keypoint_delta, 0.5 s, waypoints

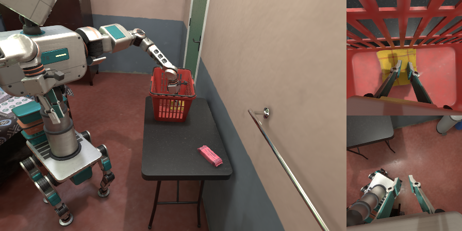R -410 527 673, 20 98 -4, 6 -6 -100, 30. L 108 869 1356, 26 96 -7, -25 0 -97, 19. Camera 896, 5 58 81, 100 -9 0

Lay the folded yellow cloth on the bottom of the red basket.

R501500500 L494478498499500496503499504
